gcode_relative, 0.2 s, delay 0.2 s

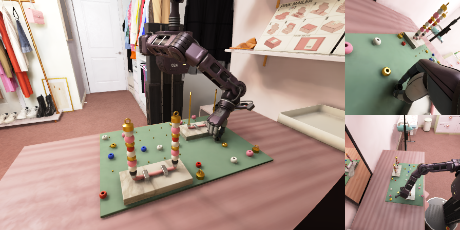R 553 -39 22, 0 0 -100, 26 -97 0, 7, tips 13 23 105, 13 50 106, 6 37 62, -8 34 55, -18 33 49. Base. Camera 992 -434 370, -83 38 -41, 41 91 1

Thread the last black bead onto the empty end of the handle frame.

G91 G1 X-0.2 Y0.0 Z13.2 A0.0 B0.1 C1.0 S0.0
M100 (middle) 0.0 0.1 -1.6
M100 (little) -0.1 0.1 -1.6
